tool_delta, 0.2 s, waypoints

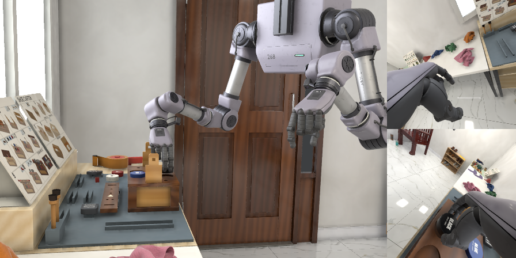R -91 297 1378, 3 100 1, 23 0 -97, 46, tips 15 15 124, 23 77 125, 5 76 125, -12 42 56, -28 39 51. L 285 144 990, 0 100 0, 77 0 63, 38, tips 15 -10 124, 24 -82 125, 5 -44 74, -11 -40 66, -27 -38 59. Base. Camera 438, 0 12 99, 100 -2 0

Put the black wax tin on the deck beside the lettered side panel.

R499501502499499501486t502522495i499488498m500489497r500500500l500500500 L500500500500500500501t499500500i500500500m500500500r500500499l500500500
